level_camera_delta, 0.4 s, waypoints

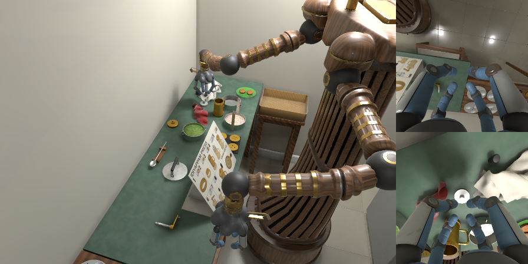R 54 1134 1783, 1 100 0, 98 -1 21, 36, tips 0 -28 179, 29 0 178, 0 28 179, -29 0 178. L 113 941 541, 0 100 0, 59 0 -81, 40, tips 0 30 179, 29 0 179, 0 -30 179, -29 0 179. Base. Camera 1246, 1 65 76, 100 -1 0

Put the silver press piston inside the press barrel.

R499510499501500502492t500500500i499500500m500499500r502500500 L500500500500499500499t500500500i501500500m500500500r499500500 B500500500
